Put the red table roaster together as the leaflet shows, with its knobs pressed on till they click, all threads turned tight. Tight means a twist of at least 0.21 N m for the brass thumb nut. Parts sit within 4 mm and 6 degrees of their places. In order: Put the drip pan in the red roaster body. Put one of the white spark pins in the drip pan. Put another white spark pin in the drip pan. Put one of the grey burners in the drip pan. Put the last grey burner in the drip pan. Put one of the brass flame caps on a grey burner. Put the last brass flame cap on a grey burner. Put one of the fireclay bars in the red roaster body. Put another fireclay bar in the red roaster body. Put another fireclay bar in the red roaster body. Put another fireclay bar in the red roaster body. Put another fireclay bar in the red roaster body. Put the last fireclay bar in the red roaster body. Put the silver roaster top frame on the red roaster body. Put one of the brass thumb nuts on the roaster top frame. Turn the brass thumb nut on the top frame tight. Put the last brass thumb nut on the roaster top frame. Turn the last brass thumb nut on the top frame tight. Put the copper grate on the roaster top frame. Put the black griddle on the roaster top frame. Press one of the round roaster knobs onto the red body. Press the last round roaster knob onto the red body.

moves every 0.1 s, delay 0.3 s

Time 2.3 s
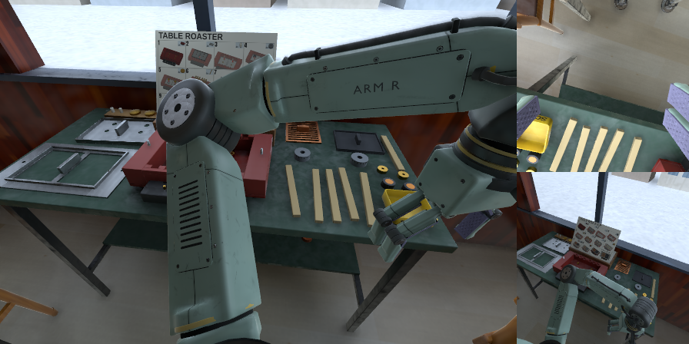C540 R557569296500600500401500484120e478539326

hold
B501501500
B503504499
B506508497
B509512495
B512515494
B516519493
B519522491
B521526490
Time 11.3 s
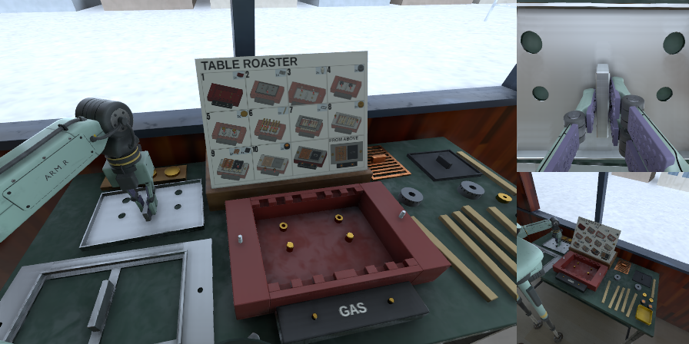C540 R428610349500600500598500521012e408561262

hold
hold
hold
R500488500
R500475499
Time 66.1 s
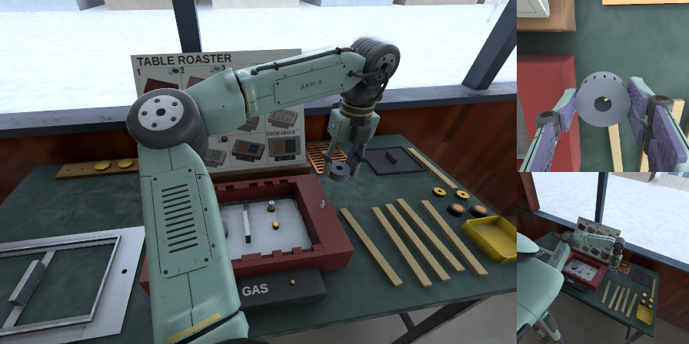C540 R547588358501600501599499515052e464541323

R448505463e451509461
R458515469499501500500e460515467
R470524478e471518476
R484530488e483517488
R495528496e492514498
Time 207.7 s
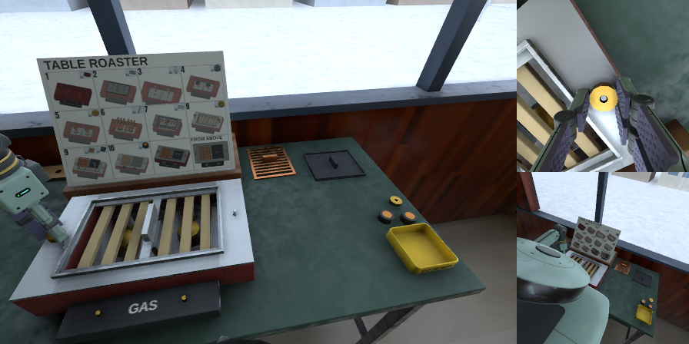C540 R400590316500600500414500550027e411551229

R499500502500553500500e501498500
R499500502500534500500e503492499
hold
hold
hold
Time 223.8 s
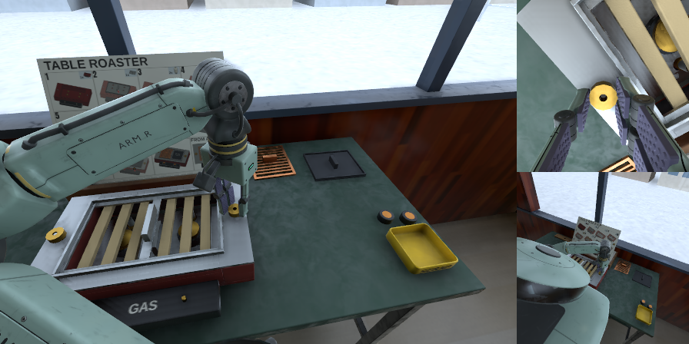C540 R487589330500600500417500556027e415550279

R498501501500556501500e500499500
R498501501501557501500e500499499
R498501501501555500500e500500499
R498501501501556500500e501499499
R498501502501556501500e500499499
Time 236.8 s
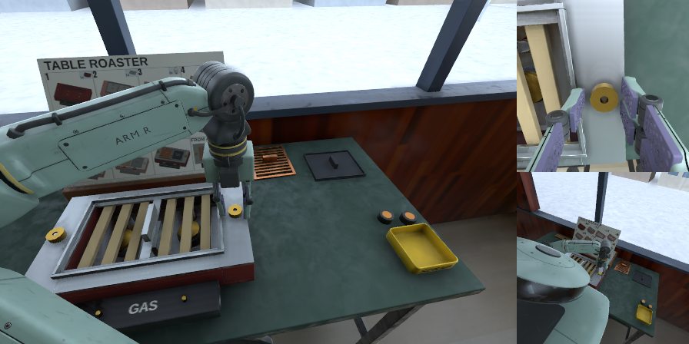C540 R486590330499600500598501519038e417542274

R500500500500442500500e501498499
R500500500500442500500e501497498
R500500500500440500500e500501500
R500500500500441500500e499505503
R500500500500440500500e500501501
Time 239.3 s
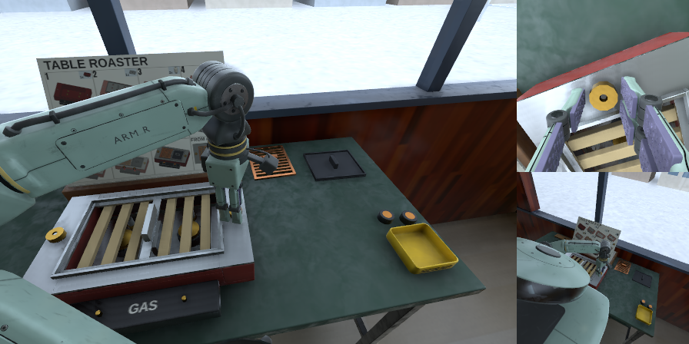C540 R486590330500600500477500403035e417541273

R500500500500559500500e498513508
R500500500500560500492e500501501
R500500500500559500500e500497498
R499500499500558500500e500500499
R499500499500559500500e500501500
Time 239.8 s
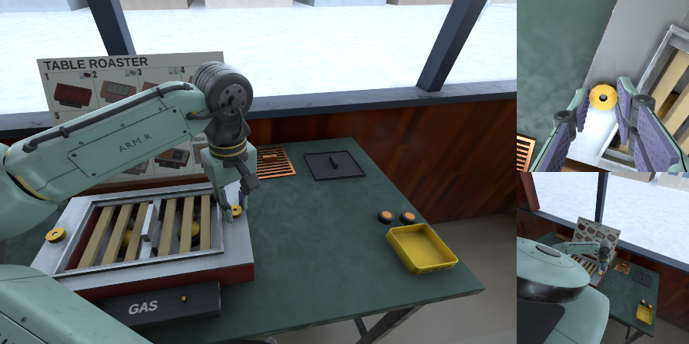C540 R486590330500600500410500457028e415550278

R499500500500559501500e500498499
R499500500501559501504e500503502
R498500500501559500500e500503501
R498500501500558500500e500498499
R498500501500558501500e500500501
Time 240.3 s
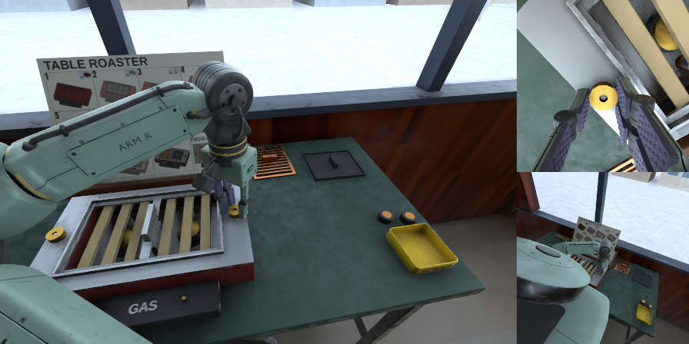C540 R487590330501600500420501560028e415550278

R498500501501558501500e500500500
R499500501501559500500e500498498
R499500502501558500500e500498499
R499500502501559500500e500500500
R499500502501558500500e500497498
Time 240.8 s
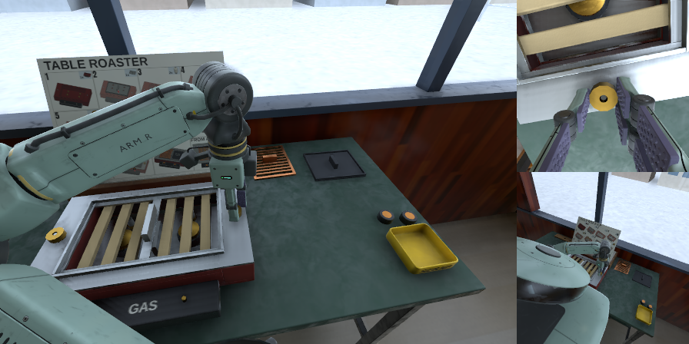C540 R486590330500600499515501599027e415551279

R499500502501559500500e500498498
R499500502501559500500e500501500
R499500502501559500500e500499499
R500500501501558500500e499503501
R500500501501559500500e499505502
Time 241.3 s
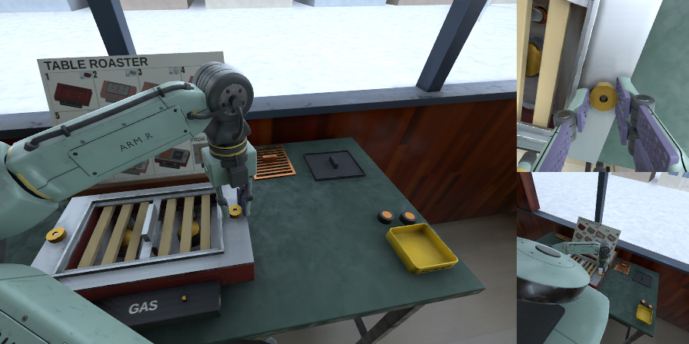C540 R486590330500600499594500533027e415550279

R500500501500554500510e498512506
R500500501500533500500
R500501501500506500500
R500500500500475500500e501486492
R500500500500452500500e502473483
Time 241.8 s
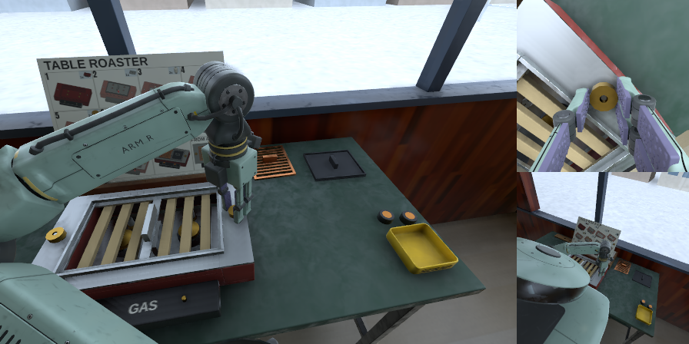C540 R486590330500600500578500437031e415553280

R500499500501442500500e504468480
R499500499500440500500
R500500499500439499500e503487491
R500500500500440499500e500500499
R500500500500441500500e499504502
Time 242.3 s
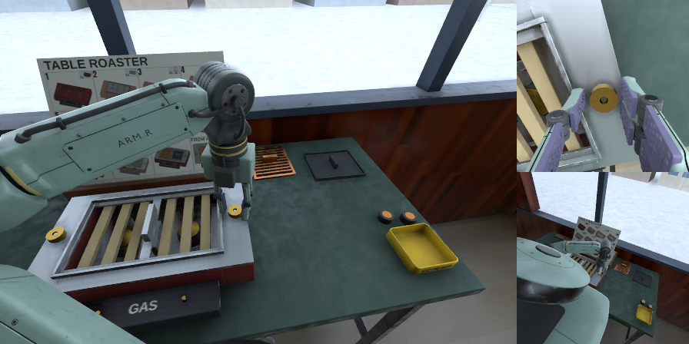C540 R486590330499600500600501498038e416545276

R500500500500441500500e500500500
R501500500500442500500e501496498
R500500500500441500500e500499500
R500500500500440500500e498505502
R500500500500441500500e499503501
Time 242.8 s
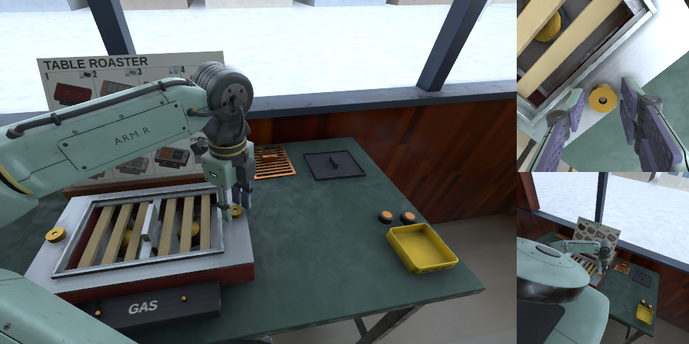C540 R486590330500600500547500589038e417542274

R500500500500441500500e501498499
R500500500500440500500e500499499
R500501500500440500500e500500500
R500501500500441500500e500500500
R500500500500441499500e500500499
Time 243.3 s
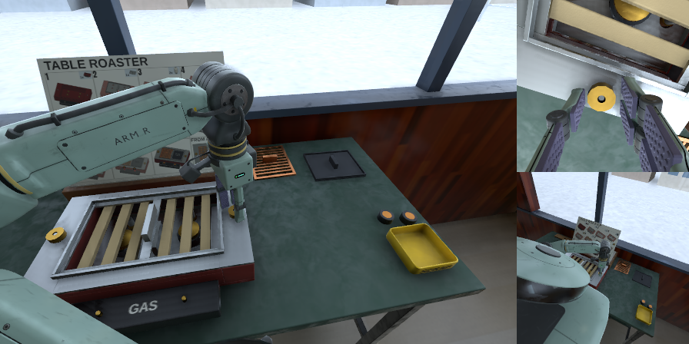C540 R486590330500600500442500582038e417542274

R500500500500440499500e499503501
R500501500500440500500e500502502
R500501500500440500500e500501501
R500500500500441500500e500500500
R500500500500440499500e499502500
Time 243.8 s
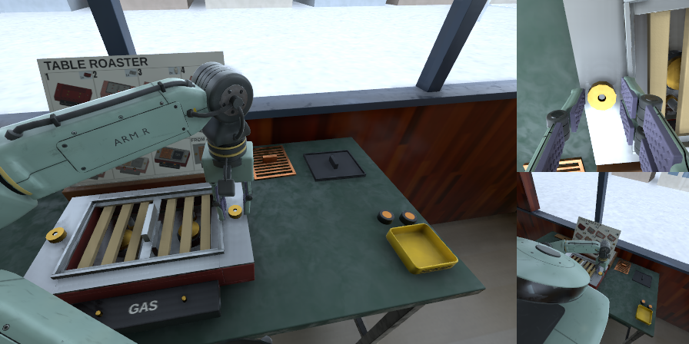C540 R486590330500600500401500485038e417542273

R500500500500440499500e500501500
R500500500500440499500e501496497
R500501500500441500500e503491495
R500501500500445500478e503491496
R500500500500466500500
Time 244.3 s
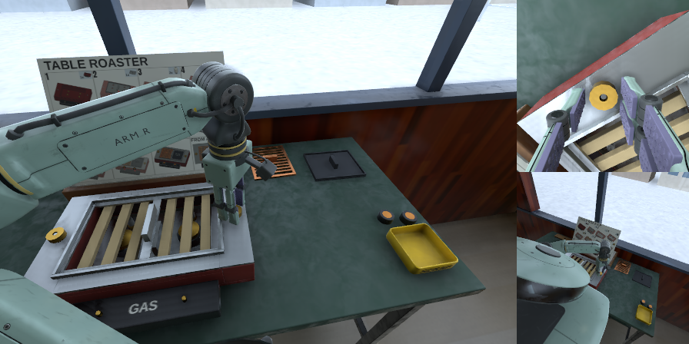C540 R486590330500600500468500405038e417542274

R500499500500493500500
R500500500500523500500
R500500500500545500500
R500500500500554500500
R499500500500556500500e496521511
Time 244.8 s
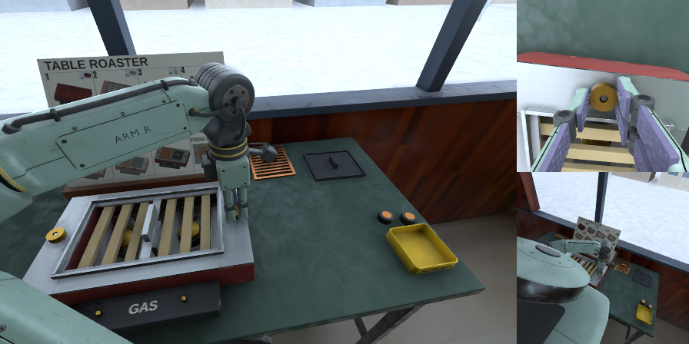C540 R486590330500600500523500403028e418539272

R499500500500555500500e498511505
R499501500500556499500e499504500
R499501500500556500500e499503500
R499501500500556500500e499503500
R499501500500555500500e500498498
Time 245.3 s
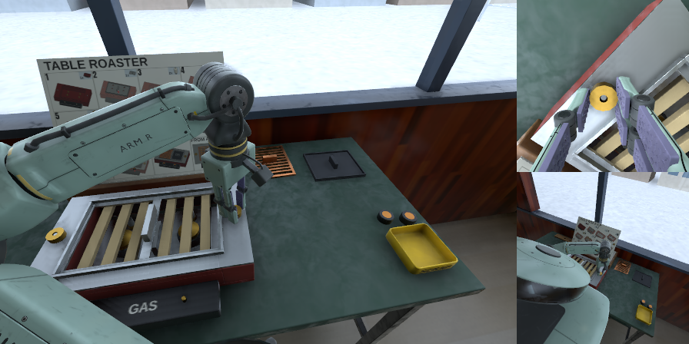C540 R486590330500600500431500427027e415550279

R499501500500555500500e499499498
R498501500500557500500e499501499
R498501501500557500500e499498497
R498501501500555500500e499501499
R498501501501555500500e499503499
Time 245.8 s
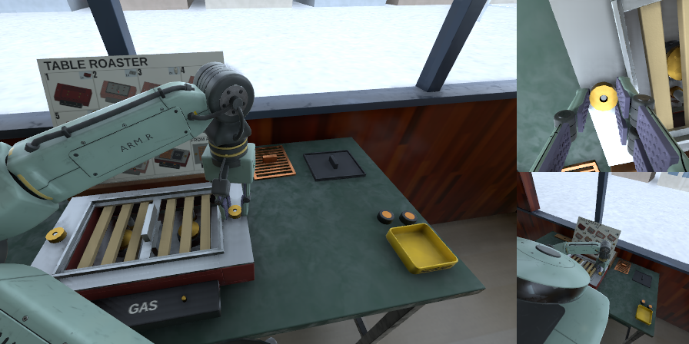C540 R486590330500600500403500523027e415550279

R498501501501556499500e500498496
R498501501500555500500e499500498
R499501501500555500500e500501501
R499501502500556500500e500501501
R499501502501556500500e500500500
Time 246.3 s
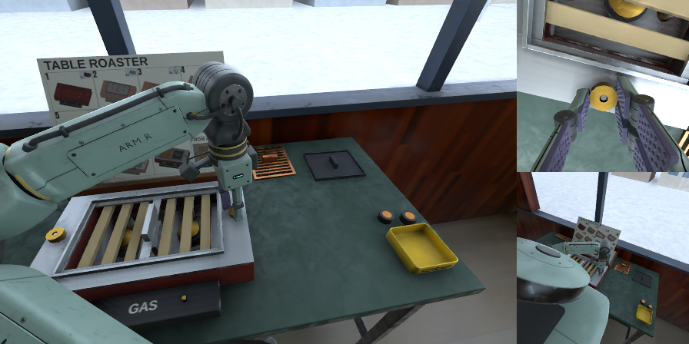C540 R486590330501600500469500595027e415550278

R499501502501556500500e500499499
R499501502501556500500e500499499
R499501502501551500500e500502501
R499501502501532500500
R500501501501512500500
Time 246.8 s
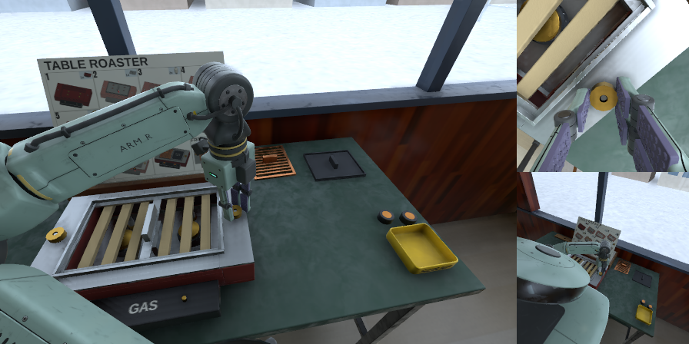C540 R486590330500600499566501575027e415550279

hold
hold
R500501501500511500500e501491495
R500501501500520500500e501491495
R500501501501515500500
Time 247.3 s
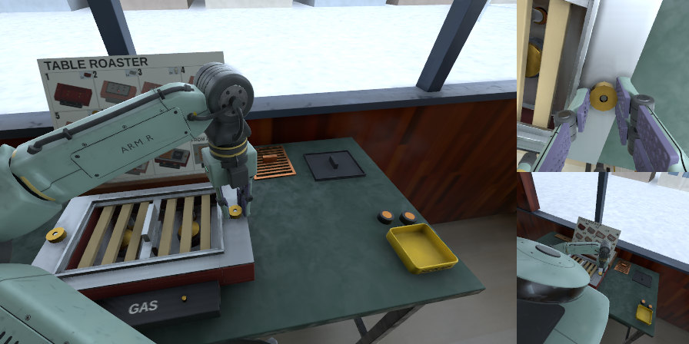C540 R486590330500600499590501544027e415552280

hold
hold
R500501501500506500500
R500501501500510500500
R500501501500508500500
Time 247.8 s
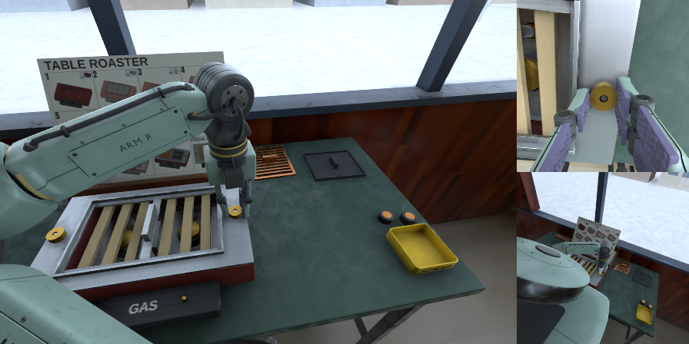C540 R486590330500600500597500526027e415550278

hold
hold
R500501501500501500515
hold
hold
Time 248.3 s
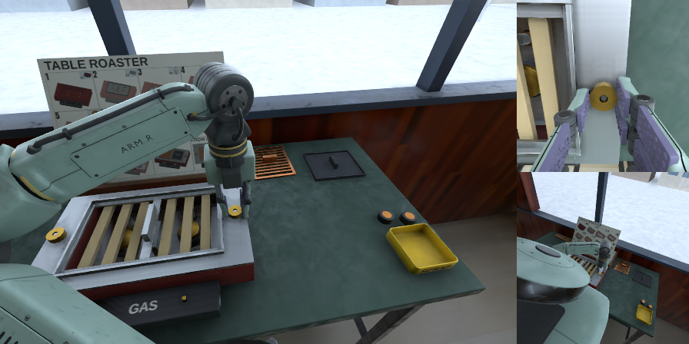C540 R486590330500600500599500517027e415552279

hold
hold
hold
hold
hold
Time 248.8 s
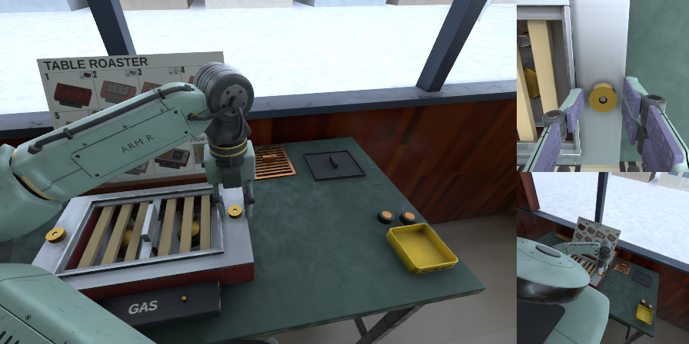C540 R486590330500600500599500516042e415552280

R500490500e501492497
R501481501500499499497
R509478507500493500500
R518482514500487500500
R526489521500482500500e521474520
R530495525500479500500e524475523
R529499526501478500500e524484526
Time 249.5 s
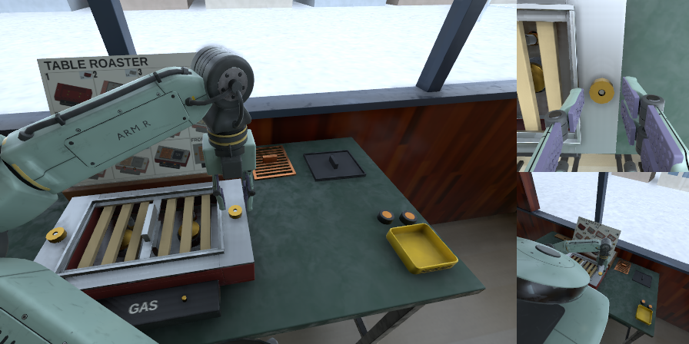C540 R488584331500600500598500520039e417547281

R527501528501477500500e522497531
R525504540501471499500e524504537
R523506553500465499500e529508542
R517509560500462500500
R509511561501463500500
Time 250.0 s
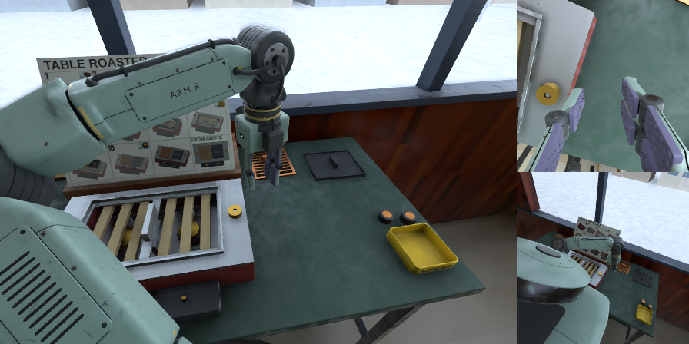C540 R502581344500600500584501554039e429538294

R502511563502464500500e530501526
R498512564501464500500e532503525
R497514564501465500500e534508526
R497517559502468500500e534512526
R497519543502476501500
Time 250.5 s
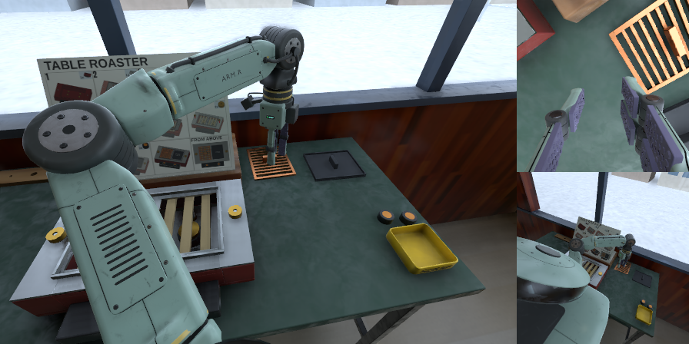C540 R510586374500600499533501594039e446540313

R498519527502485501500
R498513514502492500500
R499505504501498500500
hold
hold
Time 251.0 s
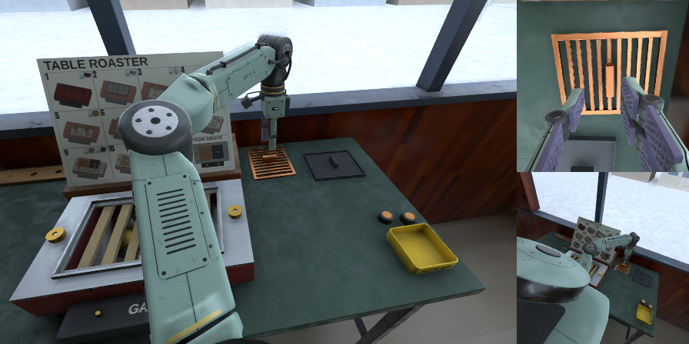C540 R509594400500600499483501599039e462546325

R500509501
R500519501
R500527500e494510501
R501528500e495510501
R501524500e496509501
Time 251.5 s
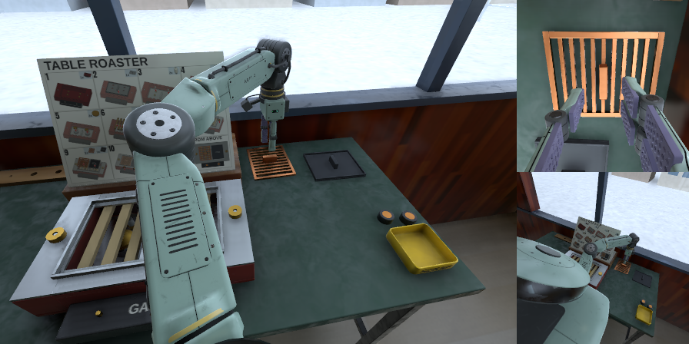C540 R509597402500600500481500598039e462548325

R500518500
R500508500
R500503500
hold
R500500500500500500461
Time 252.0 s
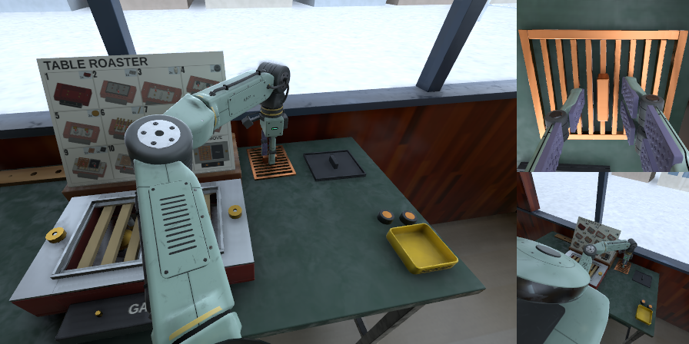C540 R509610402500600500481500598039e460552326

hold
hold
hold
hold
hold
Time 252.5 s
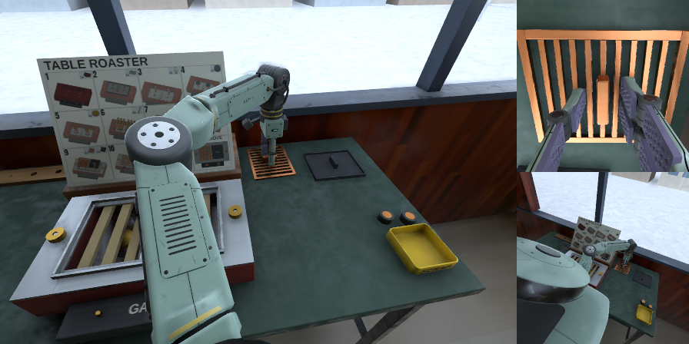C540 R509610402500600500481500598033e460553326

hold
hold
hold
hold
hold
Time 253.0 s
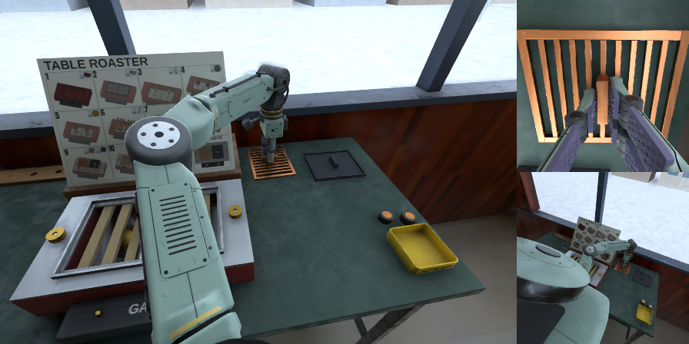C540 R509610402500600500481500598012e460553326

hold
R500488500
R500476499
R502463494
R505457485e498476489
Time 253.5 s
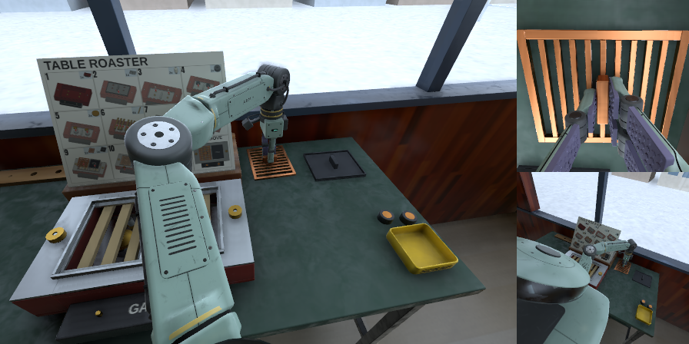C540 R509610402500600500481500598012e460553326

R510461466e487473482
R514469449e476485481
R516477440500501500500e473491480
R515481438e475492480
R507483436e473500481
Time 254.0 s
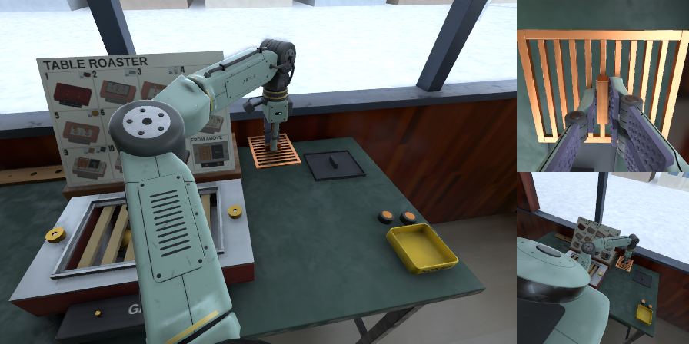C540 R511594394500600500481500598011e458544322

R495484435e469502477
R477486441e463500467
R462488448e459500459
R450491459e459505455
R441493467498501500500e460505448
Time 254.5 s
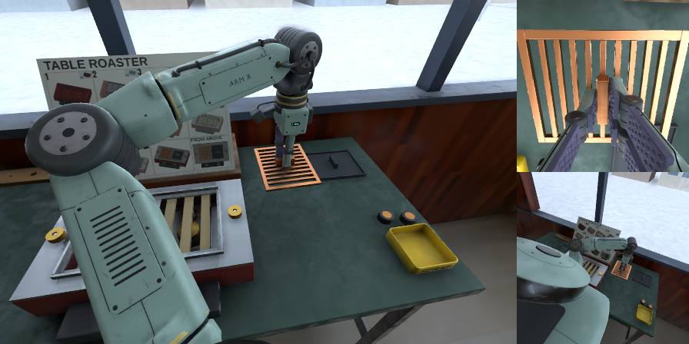C540 R515584361500600502482498598011e442541310

R437494473e464507446
R437495478e469511449
R435496479e473511446
R435496480500500500500e480504442
R435495479e486501442
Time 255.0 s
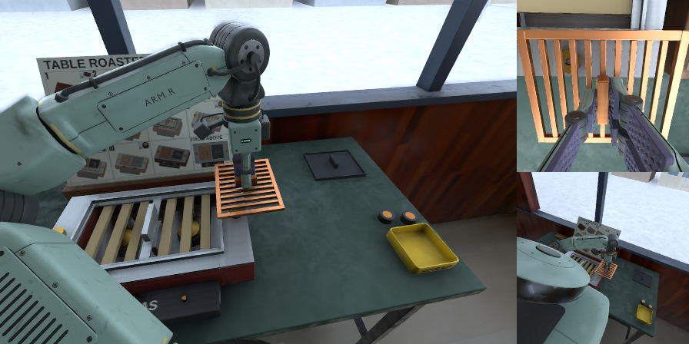C540 R489580340500600501483500599011e421543285

R435495479e491501445
R436496479e497497447
R435498480e500497451
R440501481e503495457
R446506483500501501500e502501466
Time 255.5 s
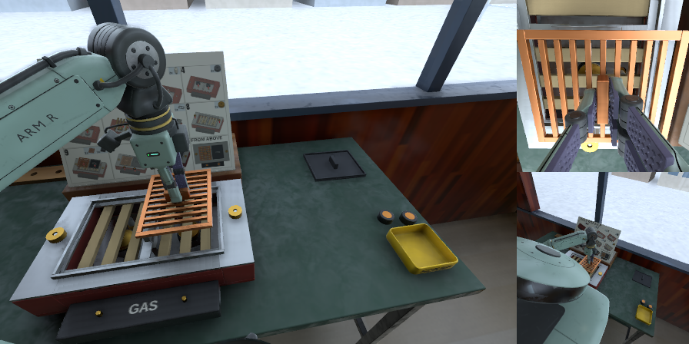C540 R455578329501600501483499599011e411547256

R460513487e500508478
R478518493e498512488
R492512498
R498503500
R500499500
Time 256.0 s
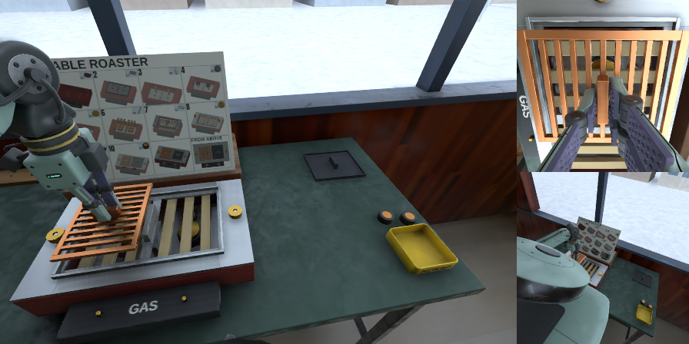C540 R425581320500600501484500599011e411548235

hold
hold
R500500500
R500502500
R502503501
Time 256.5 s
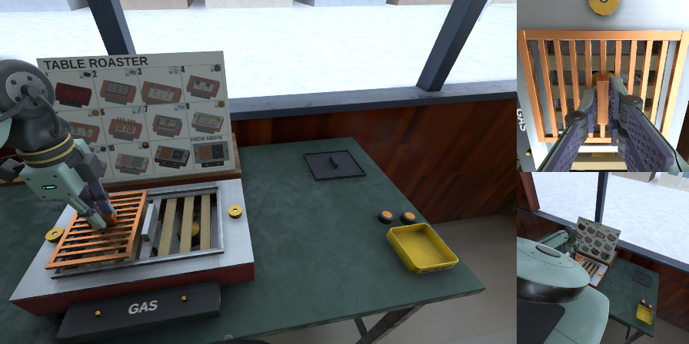C540 R423585319500600500484500599011e410549234

R503503501
R503503501
R503502502
R502501502
R501500501
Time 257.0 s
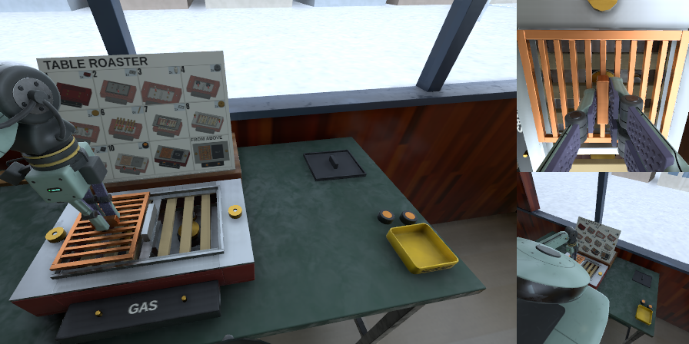C540 R424587320500600500484500599011e410550234

R501501500
R500502499
R500503499
R500503500
R500503500
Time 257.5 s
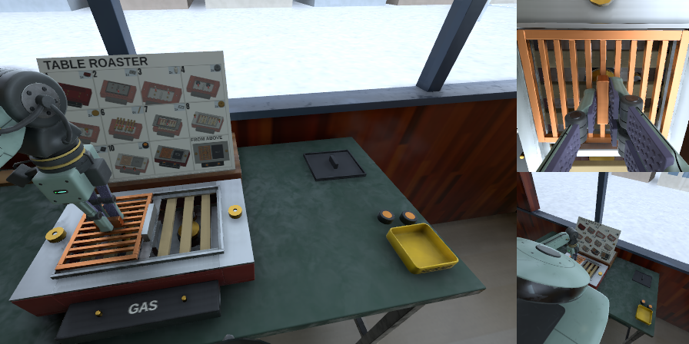C540 R425588320500600500484500599011e410551234

R501502500
R501501500
hold
R500500500
hold
R500499500
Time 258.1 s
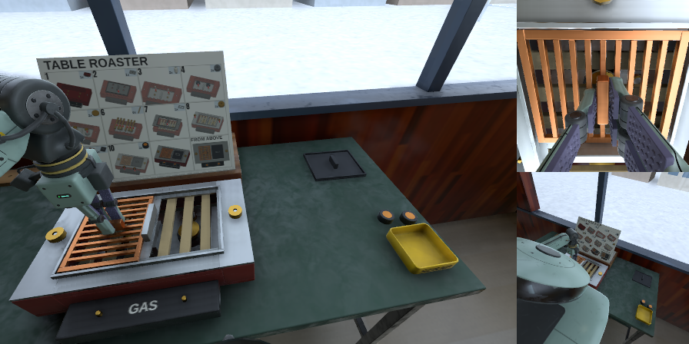C540 R424590320500600500484500599011e409552234

hold
hold
hold
R500500500500500500514
hold
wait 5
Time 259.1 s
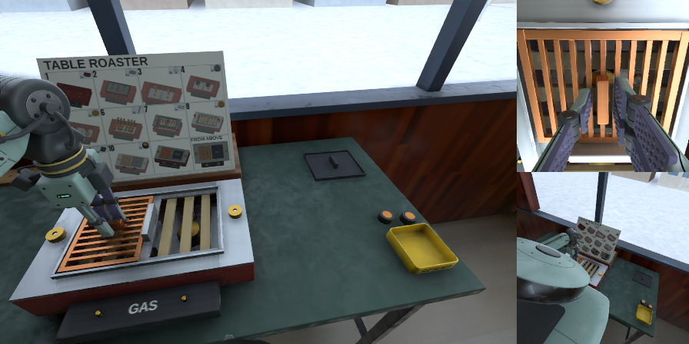C540 R424590320500600500484500599026e409552234

hold
R500489500
R502479501500499500500
R509477505500497500500
R519481511499493500514e505480515
R536489521499488500500e506476524
R551497530500483500500e508475535
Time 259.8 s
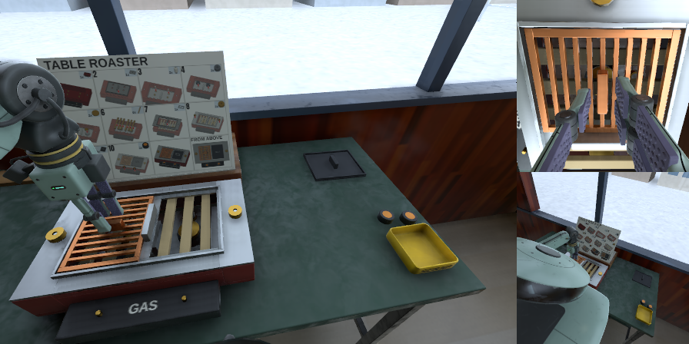C540 R425585321500600501483500599026e410551235

R558504533500481500500e504489545
R559507533500481499500e505495550
R559507534501481499500e509495553
R557506533501481500500e512498554
R558507533501481500500e513507559
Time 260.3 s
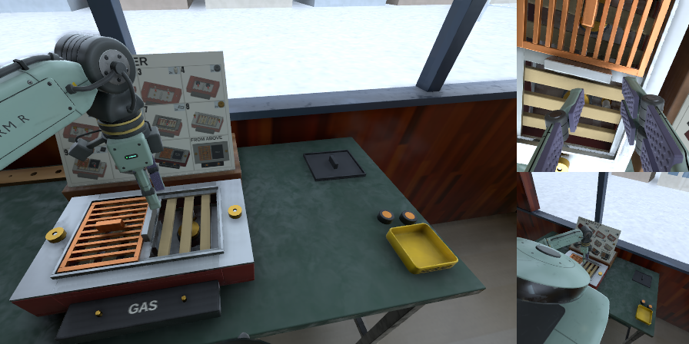C540 R449582334500600500458500591040e413541251

R560508534500480499500e519505560
R558508533500481499500e525501556
R557506532501481500500e529504554
R557507533501481500500e534502550
R559508535501480499500e539505551
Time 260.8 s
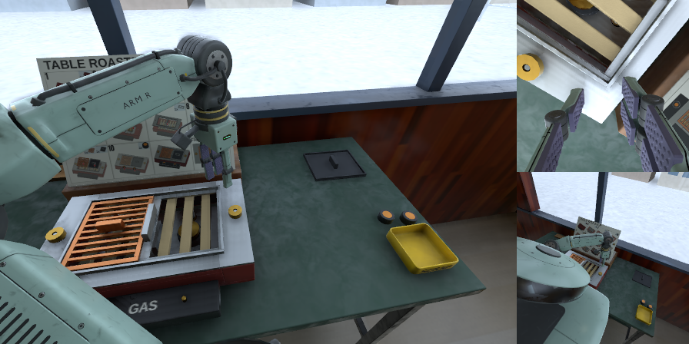C540 R480586352500600499429500570040e421540281

R557507534501481499500e541509548
R558507534501481500500e546507544
R559507534501480500500e552501538
R559507534501480500500e555500533
R558507534501481499500e557502529
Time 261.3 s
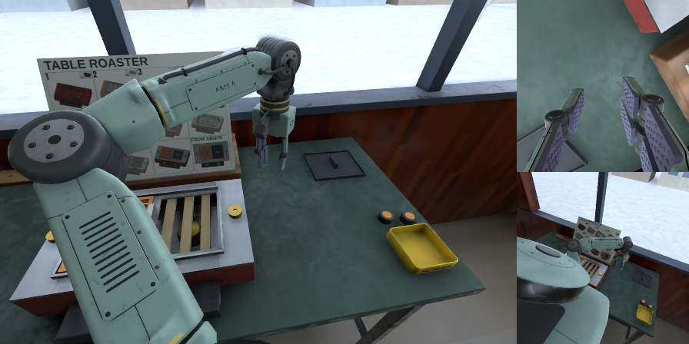C540 R511589369500600499409500541040e441543309

R557507534502481499500e559505525
R558507534502480500500e565508522
R556507533501481500500e569510518
R544506527501485500500
R531504520502489500500
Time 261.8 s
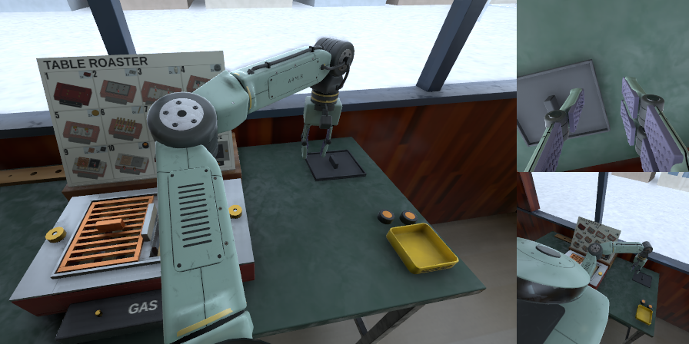C540 R543593387500600499400500506040e471544327

R516502512
hold
R498500502
hold
hold
